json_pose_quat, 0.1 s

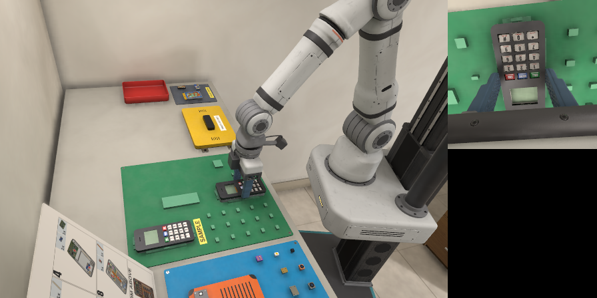R 429 148 28, 0 0 -100, -30 95 0, 59. Camera 533 767 645, -5 -78 -62, -100 -1 9
{"arm": {"position": [0.429, 0.148, 0.028], "rotation": [0.000, -0.151, 0.989, 0.000], "gripper": 0.059}}

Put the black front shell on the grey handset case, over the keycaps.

{"arm": {"position": [0.430, 0.148, 0.025], "gripper": 0.056}}
